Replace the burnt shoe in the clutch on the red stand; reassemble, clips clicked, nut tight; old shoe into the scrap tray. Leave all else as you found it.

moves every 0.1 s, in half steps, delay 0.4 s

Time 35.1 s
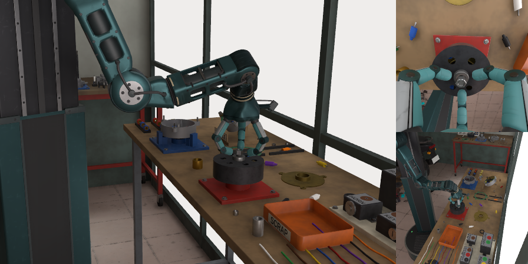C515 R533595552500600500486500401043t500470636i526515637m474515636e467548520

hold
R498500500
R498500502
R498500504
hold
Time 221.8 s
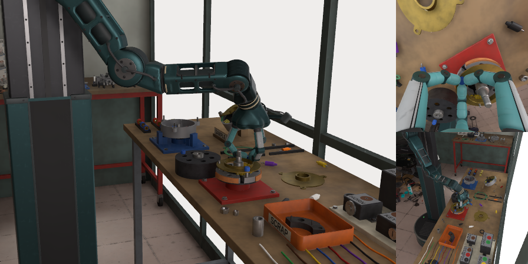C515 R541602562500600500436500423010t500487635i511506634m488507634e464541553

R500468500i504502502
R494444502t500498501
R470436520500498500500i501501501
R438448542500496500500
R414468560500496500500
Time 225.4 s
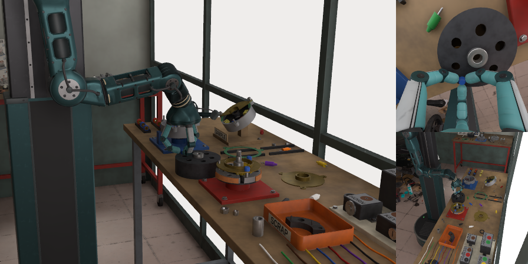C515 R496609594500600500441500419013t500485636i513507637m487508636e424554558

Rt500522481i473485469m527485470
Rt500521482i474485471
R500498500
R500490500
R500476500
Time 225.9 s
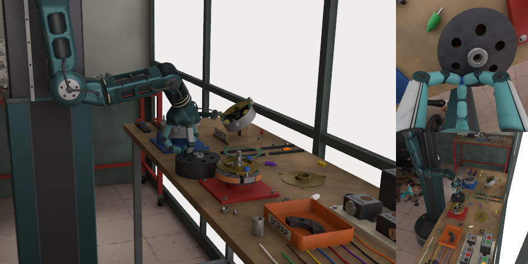C515 R496609594500600500441500419009t500487635i511506636m489507636e424554558

R500450500
R502426496
R512418482
R524424462500502500500
R540452436
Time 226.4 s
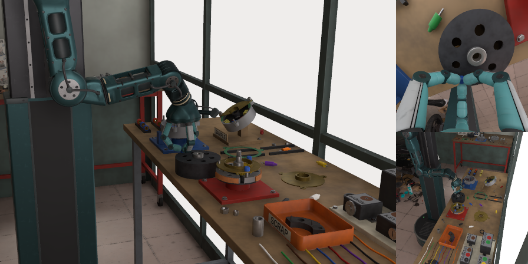C515 R496605594500600500441500419008t500487636i510506635m489507636e424554558

R552480418500504500500
R556498408500504502500
R558502406500504502500
R558500406498504500500
R556504410498506498500
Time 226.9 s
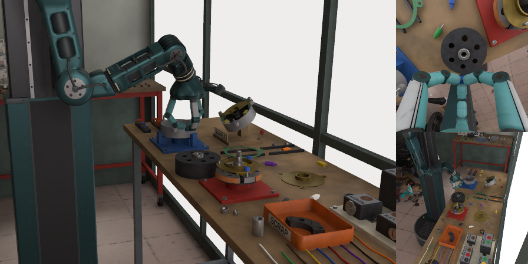C515 R504588582501600500439501420008t500487636i510506635m489507636e431553558

R548520422
R540540436500504500500
R524548462
R508544486t500521480i474485473
R500526500
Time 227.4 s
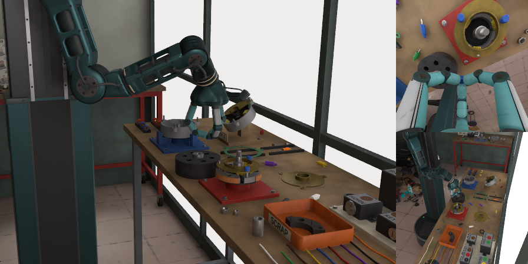C515 R516589561500600500436500423008t500487636i510506635m489507636e443550553

R498510502
hold
hold
R500506500
R500512498498500500500
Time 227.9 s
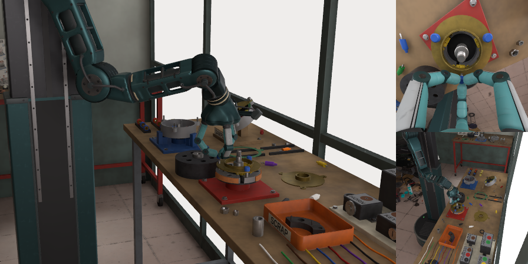C515 R520599554500600500436500424008t500487636i510506636m489506636e444550551

R500516500
R500514500
R498510500
hold
hold
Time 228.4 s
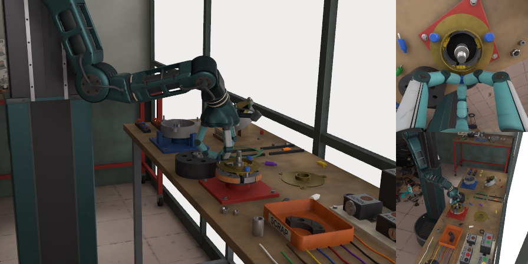C515 R520600554500600499436500424008t500488636i510506636m489506636e444550551

R498512500
R498522500
R498532500
R498538500i474485471
R498538500
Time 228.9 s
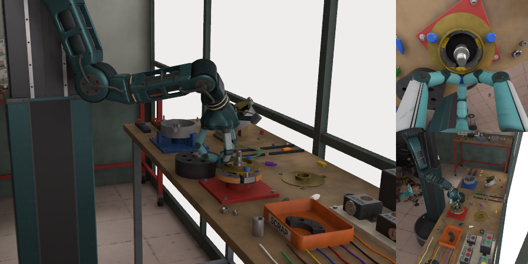C515 R520602554501600499436500423008t500488636i510506636m489507636e444550551

hold
R498536500t500521482i474485473m527485473
hold
hold
R498526500t500511492i485491488m516491488
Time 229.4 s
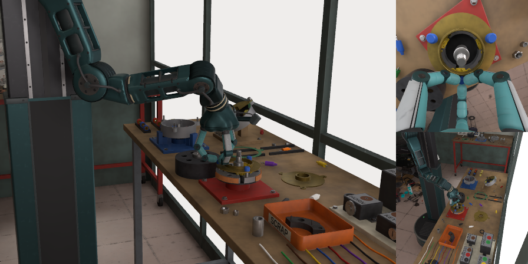C515 R520602554502600499436501424009t500487635i511506634m488507634e444550551

R498518500t500500499i499499500m501499500
R498508500t500499500i500500501m500500501
R498500500t500498500i501501500m499501500
R498496500t500497500i502501500m498501500
Rt500496500i503502500m497502500
Rt500494501i506503501m495503501
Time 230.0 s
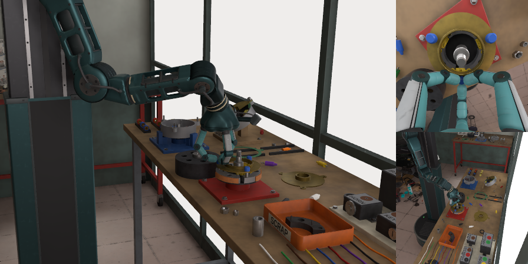C515 R520602554501600499436500424009t500487634i511506634m488507634e444550551

R500494500t500495502i506503502m495503502
R502472500
R502448500
R500438500
R498442500
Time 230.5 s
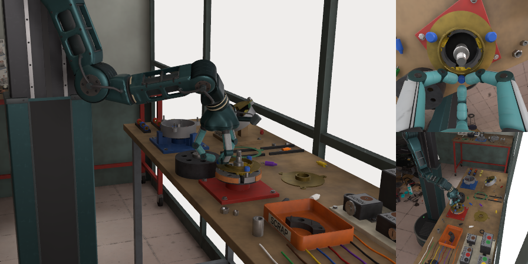C515 R520602554500600499436500423021t500480635i516509635m484509635e444550551

R498464500
R500486500
hold
hold
hold
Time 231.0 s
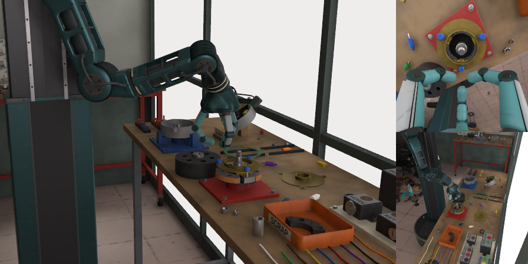C515 R520589554501600499436500424025t500479636i518510636m482510636e446549551

hold
R490500522502492500500t500495500i505503500m495503500
R480500548502484500500t500489500i510506500m490506500
R470500576502478500500t500486505i514508507m486508507
R464500590500474500500t500484513i513508513m487508513
R458502598500472500500t500484515i516509515m484509515
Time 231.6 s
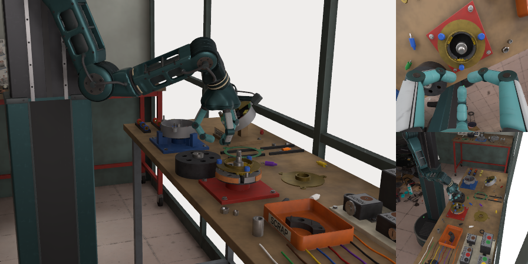C515 R520589554500600499436500423025t500479636i518510636m482510636e445549551

R460506596500472500500t500483510i517510510m484509510
R464528584502476500500t500482505i517510505m483510505
R472552566502480500500t500482501i517510501m483510501
R484562538t500480500i516509500m483510500
R494556516t500480500i516509500m484509500
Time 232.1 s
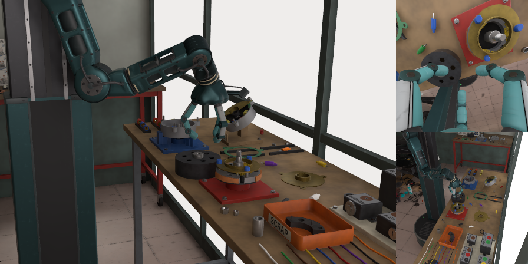C515 R512589575501600500454500411070t500457650i538522650m462522650e440551557

R500534502t500482500i516509500m484509500
Rt500486500i513508500m487507500
Rt500491500
R498500500500498500500
R498500500t500499500
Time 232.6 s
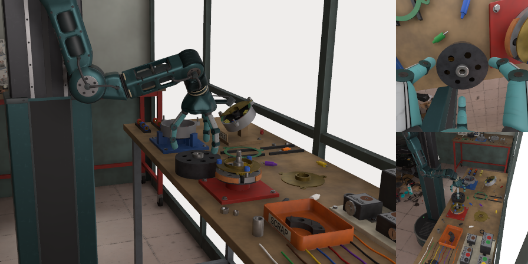C515 R507601587500600500464500407128t500427653i562536653m437536653e436552559

R500500500500500500500
R500502500
R500520500
R498538498
R500548498
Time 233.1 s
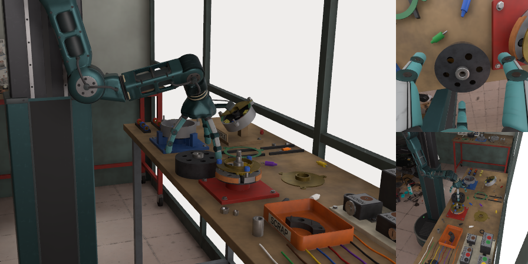C515 R507602587500600500465500406148t500415653i573542653m427542653e436552559

R500544500
R500526500
R500510500
hold
hold
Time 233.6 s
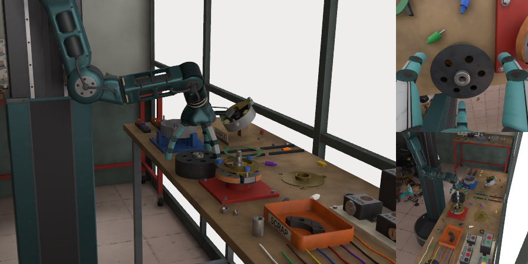C515 R507609587500600500464500407148t500416653i573542653m427542653e435552559

Rt500503500i497498500m503498500
Rt500505500i495497500m505497500
Rt500505500i496498500m504498500
Rt500504500i497498500m504498500
Rt500503500i496498500m504498500
hold
Rt500502500i497498500m503498500
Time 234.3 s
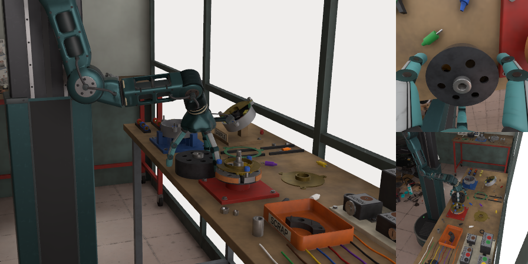C515 R507611587500600500464501407141t500421653i568539653m432539653e435552559

Rt500503500i497498500m503498500
Ri497498500m503498500
Rt500503500i497498500m500500499
Rt500503500i501501500m499501500
Rt500503500
Rt500503500
Rt500509501i486492502m515491502
Rt500521501i470483501m531482501
Rt500531500i458476497m542476497
R500496500i460477497
R500476500
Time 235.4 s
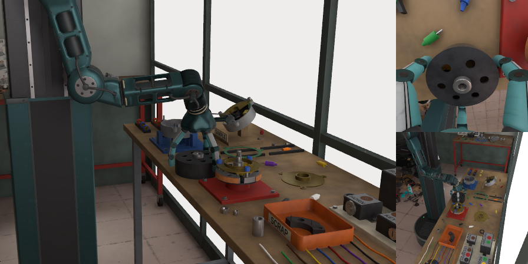C515 R507611587500600500464501407128t500429653i563536653m437537653e435552559

R500450500
R502414500
R502388500
R504376496
R510384486
R532418458
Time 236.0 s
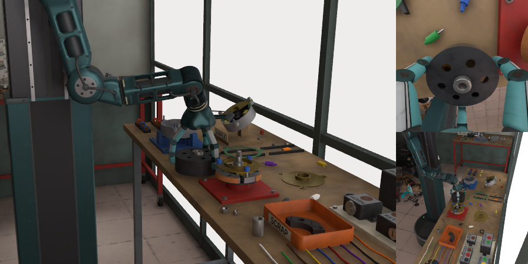C515 R507606587500600500464500407124t500431653i561535653m439535653e435552559

R554454430
R568482412
R570490408
R568496408
R566500412
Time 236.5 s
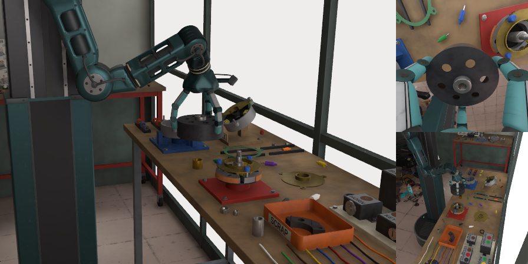C515 R511581582501600500464501407124t500431653i561535653m438536653e445549558

R556522424
R544546440i461476497m539476497
R522560466498500500500i461476497m539476497
R508554488i461476497m539476497
R498532502i461476497m539476497
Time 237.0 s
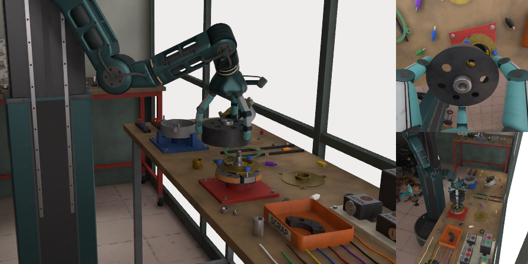C515 R529581558500600501464501407124t500431653i561535653m439536653e460542549

Ri461476497m539476497
Ri461476497m539475497
Ri461475497m539475497
Ri461475497m539475497
Ri461475497m539475497
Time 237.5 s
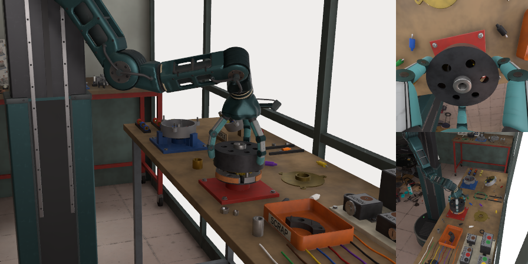C515 R533594552500600500464500407124t500431653i561535653m438536653e461541547

R500498502i461475497m539475497
R498504502i461475497m539475497
R498512502i461475497m539475497
R496520500i461475497m539475497
R498524500i461475497m539475497
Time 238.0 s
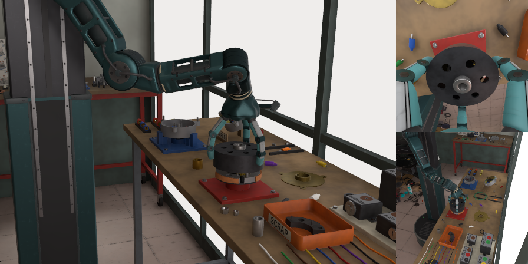C515 R533594552500600500464500407124t500431653i561535653m439536653e461541548

R498524500i461475497m539475497
R498518500i462475497m539475497
Ri462475497m539475497
R498496500i462475497m539475497
Ri462475497m539475497
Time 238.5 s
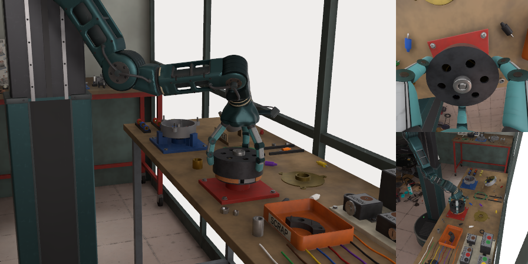C515 R533600552500600500464500407124t500431653i561535653m439535653e461542548

Ri462474497m539474497
R498500500t500515501i480487501m520487501
Rt500500501i500500501m500500501
Rt500499500i501500500m499500500
Rt500499500i501501500m499501500
Rt500499500i501501500m499501500
Rt500498500i502501500m498501500
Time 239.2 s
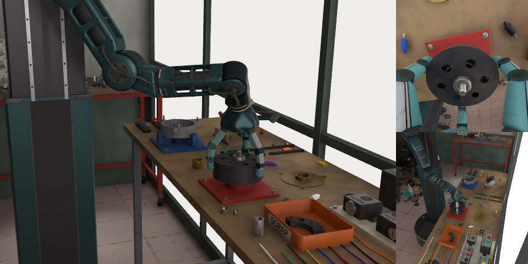C515 R533602552500600500464500407126t500430653i562536653m438536653e461542548

Rt500490500i508505500m492504500
Rt500488500i508505500m492505500
R500500500t500491499
hold
Ri501500500
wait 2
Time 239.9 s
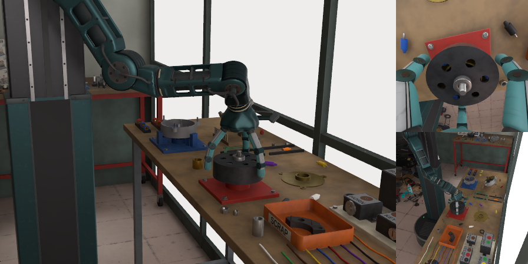C515 R532602552500600500464500407148t500416653i572542653m428542653e461542548

hold
R500498500
hold
R500484500
R500458500
R500438500
R500434500
R500450500
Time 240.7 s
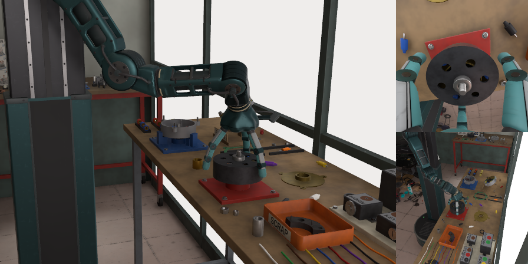C515 R533601552500600500464500407148t500416652i573542653m427542653e461542548

R500476500500500500500
hold
hold
R500500500
R498500494500502500500t500506500i495497499m504497499
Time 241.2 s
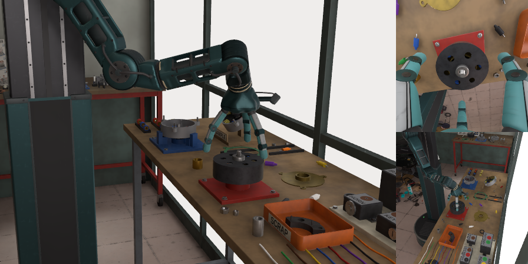C515 R533588552500600500464500407148t500416652i573542653m427542653e462541548

R494500482500508500500t500512500i490494499m509495499
R492500472500512500500t500512500m509495499
R490500466500514500500t500510500i491495500m510494500
R490502466500514500500t500506500i489494500m511494500
R490502468500514500500t500505500i489494500m511494500
R490500468500512500500t500505500i490494500m510494500
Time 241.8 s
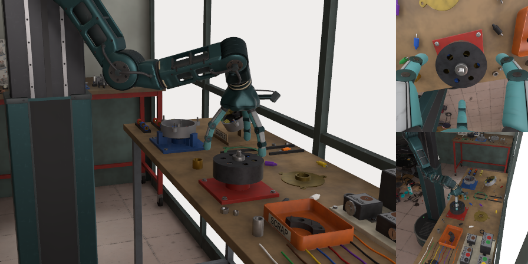C515 R532588550500600500461500408135t500424652i566538653m434538653e461542547

R490500468500512500500t500506500i490494500m511494500
R490500468500514500500t500507500i489494500m511494500
R492500468498514500500t500508500i489494500m511494500
R490502468498512500500t500509500i490494497m510494496
R490502468500512500500t500509500i490494492m510494492
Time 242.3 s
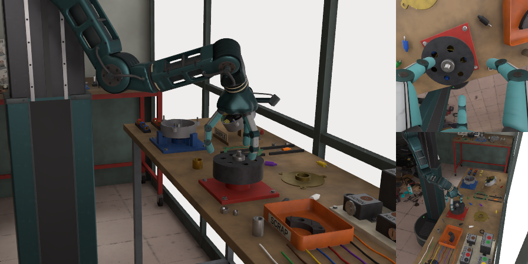C515 R529588542500600500451500413106t500435653i552530652m449530652e458543544

R490500468500514500500t500509500i490494489m510494488
R492500468500514500500t500509500i489494487m511494488
R492500468500514500500t500512494i490494491m510494491
R490500468500512500500t500512490i491495495m508495496
R490500468500512500500t500512486i498499498m502499498
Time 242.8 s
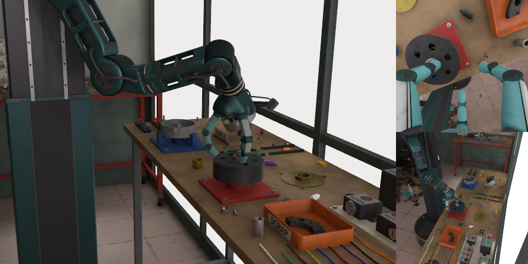C515 R527589534501600500441500419072t500447653i535520648m465520647e455544541

R490502468500514500500t500511489i497498500m503498500
R492504468500514500500t500510493
R490508470500512500500t500508497i498499500m502499500
R492514472500512500500t500497503i496498498m504498498
R492520474498510500500t500494502i500500499m500500499
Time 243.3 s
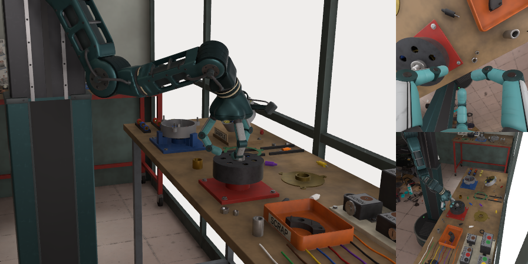C515 R524589525501600500431501428042t500467639i524514637m476514637e453545539

R494524478498508500500t500500499
R496526484500506500500t500506498
R496530490500506500500t500506498
R498532492
R498532496
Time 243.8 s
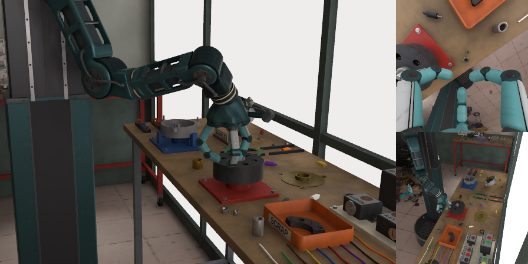C515 R522592518501600500424500435037t500468639i521512636m479512636e451545537

R500532498
R500534500
R500534500
R500532500
R500532500
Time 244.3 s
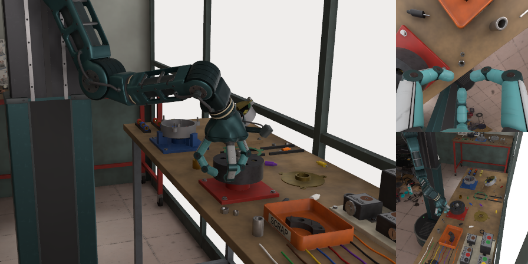C515 R522600516500600500422500437034t500474637i522513636m478513636e450545537

R500532500
R500532500
R500524500
R500512502
hold
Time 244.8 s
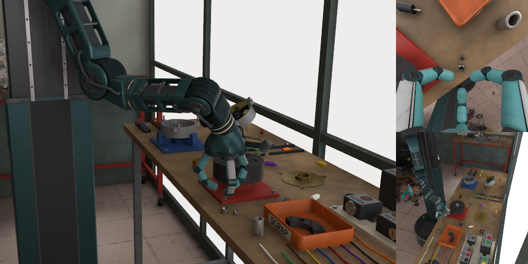C515 R522608516500600500422500437034t500474637i522513636m478513636e450545537

hold
hold
R500516500500496500500
R500532500500492502500
R500538500
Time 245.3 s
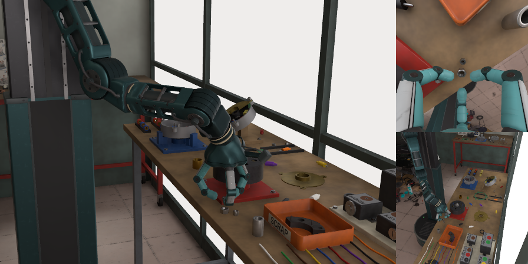C515 R522613516501600500422500437034t500474637i522513636m478513636e450545537

R502530500500496500500
R500518500
hold
hold
hold
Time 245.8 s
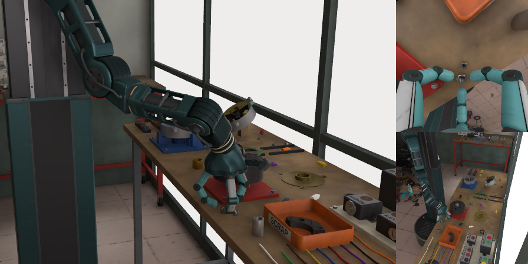C515 R522619516500600500425499434034t500474637i522513636m478513636e453544536

Rt500504500i496498500m504498500
hold
Rt500504500
Rt500504500i496498500m504498500
Ri496498500m504498500
Rt500503500i496498500
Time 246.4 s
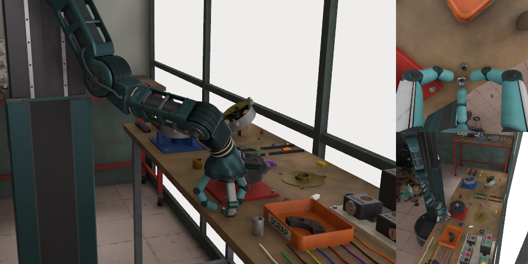C515 R522620516500600500425500434031t500476637i521512636m479512636e453544536

Rt500504500i496498500m504498500
Rt500504500i496498500m504498500
Rt500504500i496498501
Rt500501499i498499499m502499499
Rt500504496i493496495m506496495
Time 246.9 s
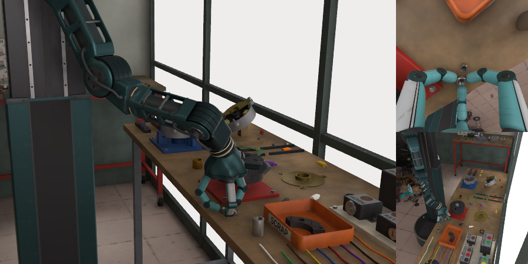C515 R522620516500600500425500434020t500481637i515509636m485509636e453544536

Rt500508493i489494490m511494491
R500492500t500509494i488493490m512493491
R500474500
R500446500
R500418500
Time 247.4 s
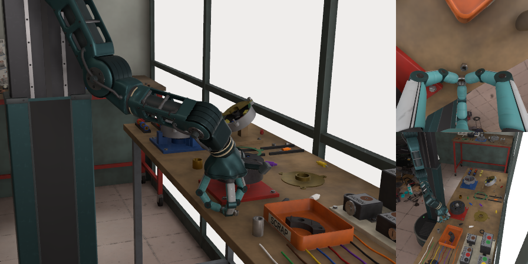C515 R522620516500600500425500434014t500484636i513508636m487508635e453544536

R500398500
R500390502
R508402522502494500500
R518430556502486502500
R526462588500478502500
